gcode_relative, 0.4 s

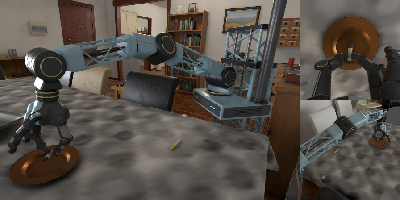R 911 433 60, 12 -4 -99, 96 -24 12, 7, tips 0 -18 176, 30 105 170, 0 13 178, -30 106 171. Camera 687 977 393, -18 -93 -31, -98 18 1

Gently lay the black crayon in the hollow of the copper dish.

G91 G1 X16.7 Y3.8 Z-6.2 A0.0 B0.0 C0.0 S0.0
